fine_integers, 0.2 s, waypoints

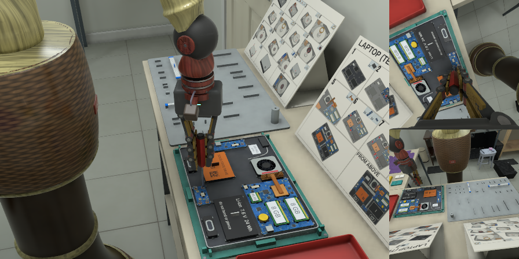R 450 -262 958, 0 0 -100, -97 23 0, 16. Camera 384 -1005 1539, 6 82 -56, 99 -10 -5
44996,-26155,95750,-19492,24607,-27,1582

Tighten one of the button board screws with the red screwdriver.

44782,-26065,95623,-19374,24679,-43,0
